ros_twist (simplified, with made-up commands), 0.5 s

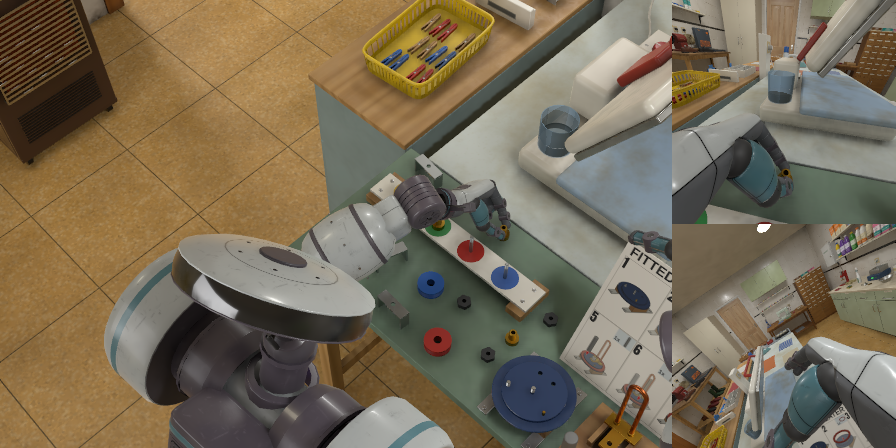R 619 -284 1386, 43 77 -47, 87 -50 -2, 119, tips 21 -14 152, 30 130 154, 6 130 155. L 784 122 833, 20 -55 -81, -94 -35 0, 1, tips 20 -41 153, 25 -71 155, 9 -54 82. Camera -258 -520 2547, 39 44 -81, 68 -73 -6

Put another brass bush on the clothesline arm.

right_twist: {linear: {x: 0.000, y: 0.000, z: 0.000}, angular: {x: 0.00, y: 0.00, z: 0.00}}
right_gripper: {position: 0.119}
right_thumb: {thumb_x: 0.000, thumb_y: 0.000, thumb_z: 0.000}
right_index: {index_x: 0.000, index_y: 0.000, index_z: 0.000}
right_middle: {middle_x: 0.000, middle_y: 0.000, middle_z: 0.000}
left_twist: {linear: {x: -0.088, y: 0.017, z: 0.124}, angular: {x: 0.00, y: 0.01, z: 0.00}}
left_gripper: {position: 0.000}
left_thumb: {thumb_x: 0.000, thumb_y: 0.000, thumb_z: 0.000}
left_index: {index_x: 0.000, index_y: 0.000, index_z: 0.000}
left_middle: {middle_x: 0.000, middle_y: -0.002, middle_z: -0.004}
